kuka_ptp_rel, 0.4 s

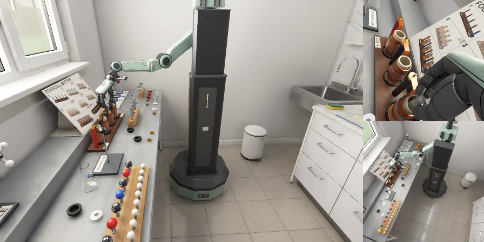R joints -111 49 44 19 -61 -35, -263 693 162, 2 1 -100, -77 63 -1, 22, tips 20 35 148, 31 75 150, 9 77 150, -13 50 73. Torso joints 739. Base. Camera -1492 292 627, 90 -7 -44, -7 -100 1

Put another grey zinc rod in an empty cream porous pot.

PTP_REL {A1 1.02, A2 -1.36, A3 7.76, A4 5.39, A5 -10.55, A6 -9.70}
GRIP(25.3)
SET_thumb({thumb_x -0.1, thumb_y -0.5, thumb_z 0.0})
SET_index({index_x 0.0, index_y 4.1, index_z 0.1})
SET_middle({middle_x 0.0, middle_y 1.9, middle_z 0.0})
SET_ring({ring_x 0.0, ring_y -1.6, ring_z 3.5})
